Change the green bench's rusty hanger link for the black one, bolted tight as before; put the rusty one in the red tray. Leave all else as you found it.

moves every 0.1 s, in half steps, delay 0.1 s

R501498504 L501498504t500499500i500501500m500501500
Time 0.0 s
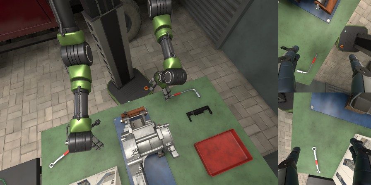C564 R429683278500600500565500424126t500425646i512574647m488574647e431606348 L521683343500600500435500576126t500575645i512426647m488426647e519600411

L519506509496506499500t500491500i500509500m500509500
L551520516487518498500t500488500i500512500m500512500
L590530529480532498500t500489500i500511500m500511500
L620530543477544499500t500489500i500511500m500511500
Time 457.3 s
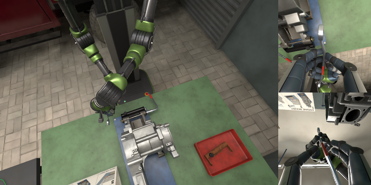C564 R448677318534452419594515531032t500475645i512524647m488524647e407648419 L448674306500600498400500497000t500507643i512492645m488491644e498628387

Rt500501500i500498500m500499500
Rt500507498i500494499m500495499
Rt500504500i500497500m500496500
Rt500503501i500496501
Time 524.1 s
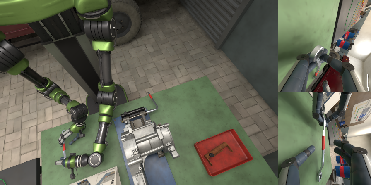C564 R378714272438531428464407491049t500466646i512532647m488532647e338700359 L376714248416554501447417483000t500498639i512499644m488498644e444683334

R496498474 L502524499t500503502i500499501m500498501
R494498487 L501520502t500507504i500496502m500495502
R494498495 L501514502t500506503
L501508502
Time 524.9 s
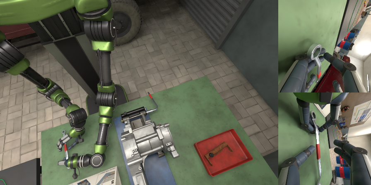C564 R378714266438531428464407491049t500466646i512532647m488532647e341700358 L376720247416554501447417483000t500505643i512494646m488493646e443681332

Lt500482489i500517491m500516492
Lt500491495i500510495m500509496
Lt500498499i500505498m500503499
Lt500503502i500500501m500499501
Lt500507503i500497502m500496502
Lm500496502
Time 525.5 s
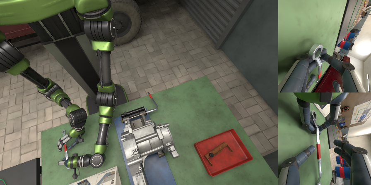C564 R378714266438531428464407491049t500466646i512532647m488532647e341700358 L376720247416554501447417483000t500501641i512497646m488496645e443681332

Li500498501m500497501
hold
R501492502 Lt500499500i500501499m500501499
R501486502 Lt500491496i500508496m500508496
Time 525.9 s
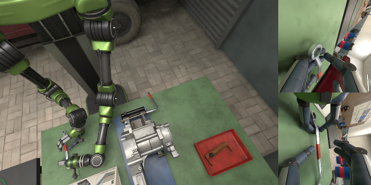C564 R378714266438531428464407491049t500466646i512532647m488532647e341700358 L376720247416554501447417483000t500506643i512494647m488493646e443681332

R498484501 L499498503t500493497i500506496m500506497
R496488501 L494496502501500497500t500502501i500499500m500499500
R496494499 L494496502501500496500t500512503i500490501m500491502
R496498501 L496494501502500493500t500510503i500492502m500493502
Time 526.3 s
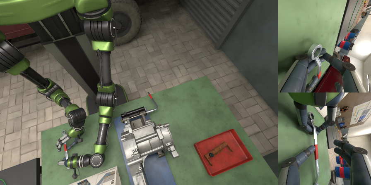C564 R377712265438531428464407491049t500466646i512532647m488532647e341700357 L376720247416554502446417483000t500504642i512494646m488494645e443681332

L499494503502500493500t500513502i500487501m500489501
L501494504503500491500t500505501i500491501m500496501
R501500502 L502494506505500490500t500508500i500485500m500492500
R501502502 L502494508505500488500t500503500i500488500m500497500
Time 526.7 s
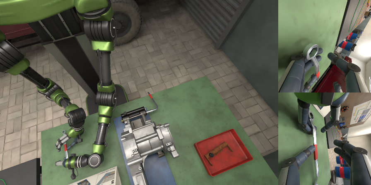C564 R377712265438531428464407491049t500466646i512532647m488532647e341700358 L375719247418558502443420482014t500517645i512486646m488485647e443681332

L505494509505500488500t500506500i500484500m500494499
L507496510505500488500m500496500
R501500502 L510498512505500490500i500488501
L512500511505500490500m500498500
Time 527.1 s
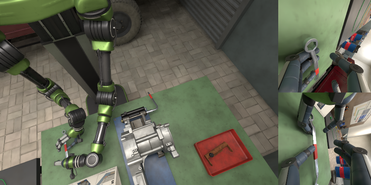C564 R377712265438531428464407491049t500466646i512532647m488532647e341700358 L376718248423563504437425479028t500523645i512477645m488479647e443682334

Rt500501500 L514500510505500490500
R501500502 L514500512505500488500i500493502
L514500512505500490500i500494502m500501499
R501500502 L515502514504500492500i500496502
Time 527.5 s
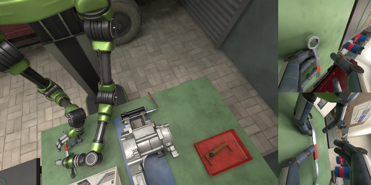C564 R377713265438531428464407491048t500467646i512532647m488532647e341700358 L378718250427568506433429478031t500523645i512474646m488476647e443683335

L514500512503500495500m500502499
L514500512503500495500i500497502m500503500
L514498510503500495500
L514500510503500495500i500498501m500501500
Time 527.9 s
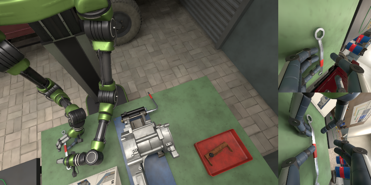C564 R377713265438531428464407491048t500467646i512532647m488532647e341700358 L381718251429570507430432476030t500523645i512475647m488478646e444685337

hold
L506500506501500497500m500499500
Li500499500
hold
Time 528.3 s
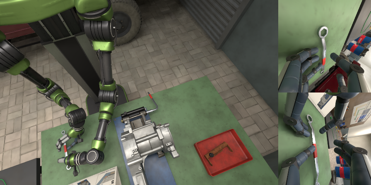C564 R377713265438531428464407491048t500467646i512532647m488532647e341700358 L382718252431572508429434476029t500523645i512476647m488478646e444685338

hold
Li500499500
hold
Li500500501
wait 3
R501496502 L500496500i500500499
R501488502e500488500 L501486502i500501499e499488498
R501474502e500474500 L501474502e500474500
R501460502e500458500 L501460502e500458500
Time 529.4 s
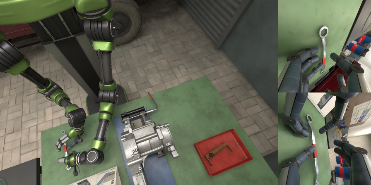C564 R377712265438531428464407491048t500467646i512532647m488532647e341700358 L382718252431572508429434475029t500523645i512477647m488478646e444685338

R501448502e500450500 L499448503e500450500
R501438502e501446497 L499436503e500446500
R501432502e503446497 L499432503e500444500
R501436502e501446497 L501436502e500444500
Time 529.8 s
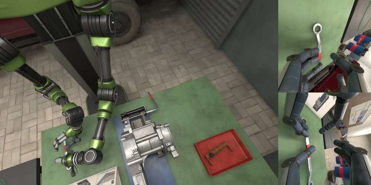C564 R377704265438531428464407491048t500467646i512532647m488532647e341692358 L382710252431572508429434475028t500523645i512478647m488478646e444678338

R501440502e502446499 L501442502e499444498
R501444502e500446500 L501444502e499444498
R501444502e500446500 L501442502e499444498
R501446502e500446500 L501444502e500444500
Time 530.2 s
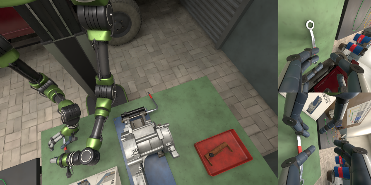C564 R377694265438531428464407491048t500467646i512532647m488532647e341683357 L382700252431572508429434475028t500523645i512478647m488478646e444669338

R501446502e500446500 L501444502e500446500
R501448502e500446500 L501448502e500446500
R501446502e500446500 L501446502e500446500
R501444502e500446500 L501446502e499446498
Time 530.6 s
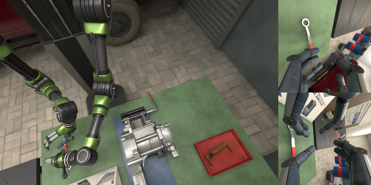C564 R377685265438531428464407491048t500467646i512532647m488532647e341674357 L382691252431572508429434475028t500523645i512478647m488478646e444660338

R501444502e500446500 L501444502e499446498
R501446502e500446500 L501446502e499446498
R501446502e500446500 L501446502e500446500
R501446502e500446500 L501446502e500446500
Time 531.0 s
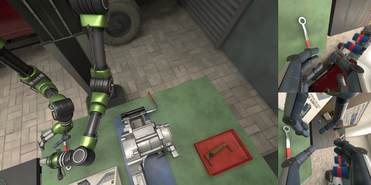C564 R377676265438531428464407491048t500467646i512532647m488532647e341665357 L382682252431572508429434475028t500523645i512478647m488478646e444651338

R499446503e500446500 L501446502e500446500
R499446503e500446500 L501444502e500446500
R501448502e500446500 L499448503e500446500
R501456502e498446501 L499456503e499446498
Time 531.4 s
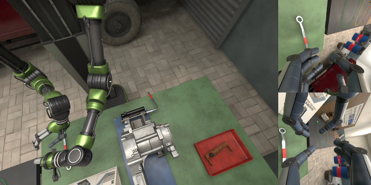C564 R377668265438531428464407491048t500467646i512532647m488532647e341656357 L382673252431572508429434475028t500523645i512478647m488478646e444642338

R501470502e498458501 L499470503e499458498
L501484502
hold
hold
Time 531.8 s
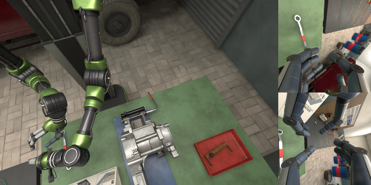C564 R377662265438531428464407491048t500467646i512532647m488532647e341649358 L382668252431572508429434475028t500523645i512478647m488478646e444634338

R503498501501496502500t500501500i500499500m500499500 L508498504
R509508501507484508500t500510500i500491500m500491500 L534502517497496499500
R517520501518468517500t500503500i500498500m500498500 L570506531496494495500
R527532500527452527500t500507498i500494499m500494499 L607510547493490490500
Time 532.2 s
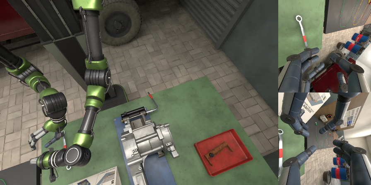C564 R378663265441531426466407488039t500472646i512528647m488528647e340649358 L385668253431572507429434475028t500523645i512478647m488478646e445635339

R533540498533440534500t500506500i500495500m500495500 L630510556491488486500
R537544497537432537500t500505500 L643510563492486480500
R539548496537430539500t500503500i500496500m500496500 L646506566492486475500
R539548496537430539500t500502499 L643504571494484468500
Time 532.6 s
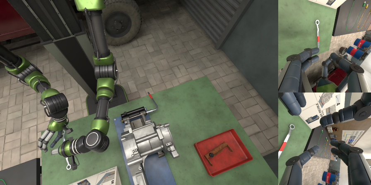C564 R383670264462537415493407463029t500477645i512523647m488523647e339649359 L406670262437578498425439473028t500523645i512478647m488478646e451642352

R539548496537430537500t500508497i500494498m500494498 L640502574495482462500
R537548497538428536500t500502500i500498500m500498500 L639498576497480455500
R539548496538428534500t500506499i500495499m500495499 L639494576499476450500
R539548496538428534500t500496502i500502501m500502501 L641494571502474447500
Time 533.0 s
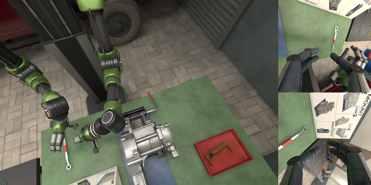C564 R391678263488550414531420449020t500482644i512519646m488519646e339649359 L430671273456589490417455466028t500523645i512478647m488478646e454647367

R538548495538428534500i500501501m500501501 L642498567507472448500
R537548497538428534500i500502501 L645502562509472449500
R538546495540428534500 L647504557512470450500
R537546497539426532500 L647506557514470452500
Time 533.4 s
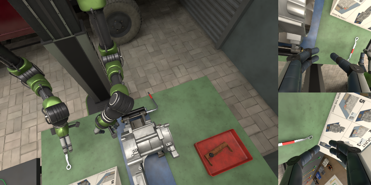C564 R397687262509567427566440454024t500479645i512520647m488520647e343649356 L454671284485598488415481452028t500523645i512478647m488478646e454648377

R539544496539426532500 L645502558514470452500
R537544497539426530500 L643498565515472454500
R537544497539428530500 L641492570515472454500
R533540498538430528500 L640488574514470452500
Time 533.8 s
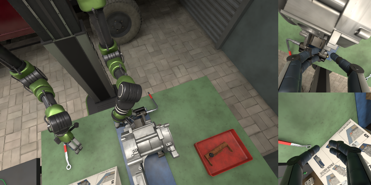C564 R404695262522584451590463476024t500479646i512520647m488520647e349649350 L479671294512599495422507437028t500523645i512478647m488478646e454649380

R529536499535436525500 L638488575512470450500
R525528499529446520500 L636492580512470450500
R519522500522458516500 L634494580511470448500
R511512501514474510500 L627496578512472450500
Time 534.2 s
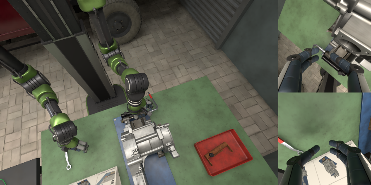C564 R409701262522595476597478505024t500479646i512520647m488520647e356648342 L503670307538592506439530426028t500523645i512478647m488478646e453649384

L617496573511476453500
L599496562508480460500
L575496548505484467500
L547498530
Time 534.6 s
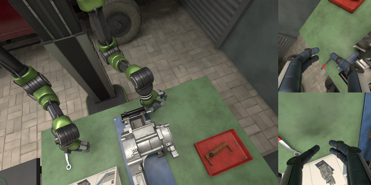C564 R410703262521596483598481512024t500479646i512520647m488520647e359647339 L522669319558580518460547421028t500523645i512478647m488478646e451649388

L521498514503496489500
hold
hold
hold
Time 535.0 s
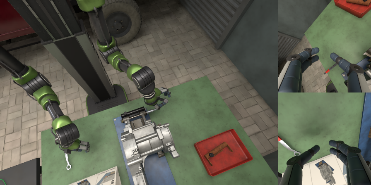C564 R410703262521596482598481512024t500479646i512520647m488520647e359647339 L527669322562576520465550421028t500523645i512478647m488478646e450649389

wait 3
R496500501 L497500499
hold
hold
R498498501
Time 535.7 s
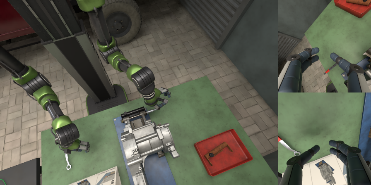C564 R410703262521596482598481512024t500479646i512520647m488520647e359647339 L527669321562575520465550421028t500523645i512478647m488478646e450649389

L499498503
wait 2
B499494500
B498483500
B496470500
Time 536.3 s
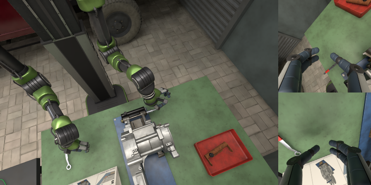C564 R409703262520596482598482512024t500479646i512520647m488520647e358647339 L526670321562576520465550421028t500523645i512478647m488478646e450649389

B494459500
L487492498499500498500 B492450500
B491442500
B491436500
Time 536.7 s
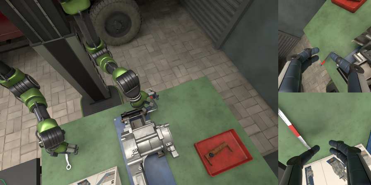C564 R391703259521596482598481512024t500479646i512520647m488520647e343647336 L508669318562575520465550421028t500523645i512478647m488478646e434649386

B490432500
L501500502 B490431500
B490432500
B491436500
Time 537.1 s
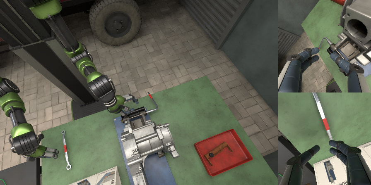C564 R364703254521596482598481512024t500479646i512520647m488520647e316647331 L480669313563575520465550421028t500523645i512478647m488478646e408649381

B491442500
B493450500
B494460500
B496472500
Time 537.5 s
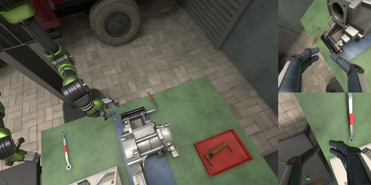C564 R340703249521596482597481512024t500479646i512520647m488520647e292647327 L457669309563575520465550421028t500523645i512478647m488478646e383649377

B497484500
hold
hold
hold
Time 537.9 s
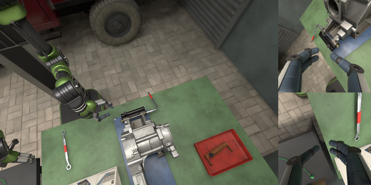C564 R335703248521596482597481512024t500479646i512520647m488520647e284647325 L451669308563575520465550421028t500523645i512478647m488478646e375649375

hold
hold
hold
R531506513506492505500
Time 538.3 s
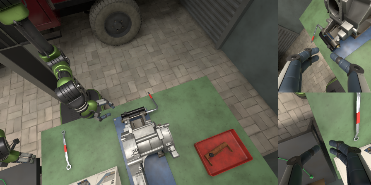C564 R336703249521596482598481512024t500479646i512520647m488520647e284647325 L452669308562575520465550421028t500523645i512478647m488478646e376649376

R571514526509484510500
R613522540515474516500
R632528549517470520500
R636526554517468520500
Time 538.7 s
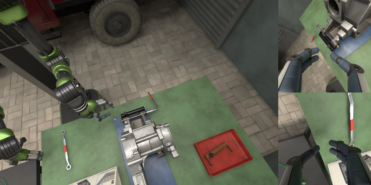C564 R347706253516598490597486520024t500479646i512520647m488520647e290646322 L452669308563575520465550421028t500523645i512478647m488478646e375649376

R628522555515470516500
R605516549512474513500
R581512540509480510500
R549506525506488505500
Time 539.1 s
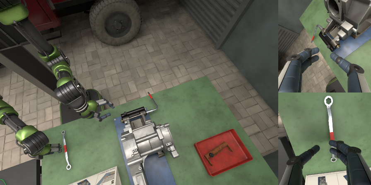C564 R368710261507600500593494535024t500479646i512520647m488520647e307639315 L452669308562575520465550421028t500523645i512478647m488478646e375649376

R523502514
R506498505502498499500
hold
hold
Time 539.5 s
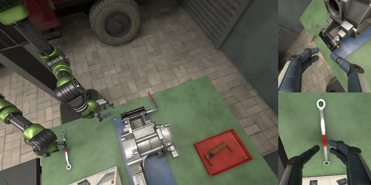C564 R372710264505600502592495539024t500479646i512520647m488520647e314635314 L452669308562575520465550421028t500523645i512478647m488478646e375649376

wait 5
R496500501
hold
hold
R498510501
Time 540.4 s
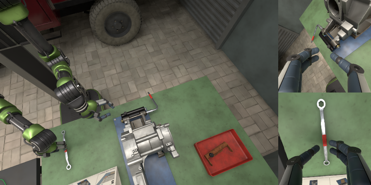C564 R372710264505600502592495539024t500479646i512520647m488520647e314635314 L452669308562575520465550421028t500523645i512478647m488478646e375649376

R500524500
R500538500500502500500
R500544500
R498542501
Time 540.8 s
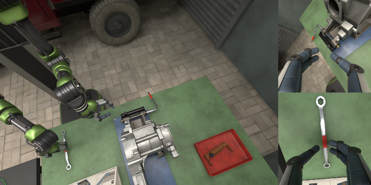C564 R373715264505600502592495538024t500479646i512520647m488520647e315634313 L452669308562575520465550421028t500523645i512478647m488478646e375649376

R498534501
R499526503
R499520503
R499516503
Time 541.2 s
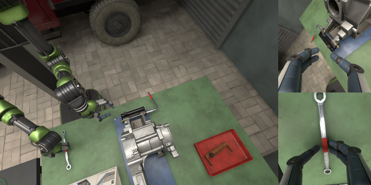C564 R373721264505600502592495538024t500479646i512520647m488520647e318632311 L452669308562575520465550421028t500523645i512478647m488478646e375649376

R498514501
R498510501
hold
hold
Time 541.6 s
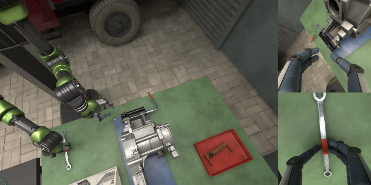C564 R373722264504600502592495538024t500479645i512520647m488520647e319631310 L452669308563575520465550421028t500523645i512478647m488478646e375649376

hold
R498502501
R498498501t500502501i500498500m500498500
R498496501t500502500i500497499m500497499
Rt500507498i500493498m500493498
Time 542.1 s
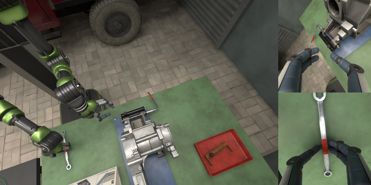C564 R373722263504600502592495538023t500479645i512519647m488520647e319631310 L452669308562575520465550421028t500523645i512478647m488478646e375649376

Rt500501500i500499500m500499500
R497498503i500501501
Ri500503501
hold
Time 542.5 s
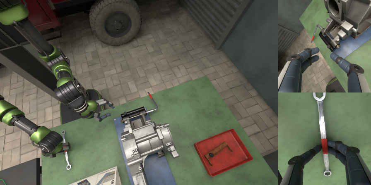C564 R373722263505600502592495538017t500482645i512516646m488517646e319631311 L452669308562575520465550421028t500523645i512478647m488478646e375649376

hold
Rt500502500i500498500m500499500
Rt500505498i500495499m500496499
Rt500501500i500499500m500499500
Rt500505499i500496499m500496499
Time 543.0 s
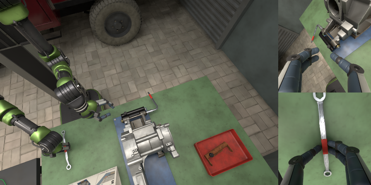C564 R373722264505600502592495538014t500484645i512515646m488516646e319631311 L452669308562575520465550421028t500523645i512478647m488478646e375649376

Rt500499500i500499500m500500501
Rt500504499i500496499m500496499
Rt500507497i500493498m500493498
Rt500510496i500491497m500491497
Rm500493497
Rt500510496i500492497m500492497
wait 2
R498494501
R498490501
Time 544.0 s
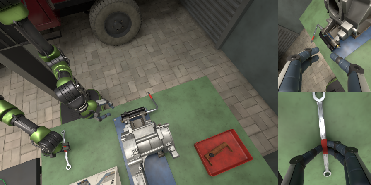C564 R373722264505600502592495538008t500487644i512513646m488513646e319631311 L452669308562575520465550421028t500523645i512478647m488478646e375649376

R498484501
R496482501
hold
R498490501
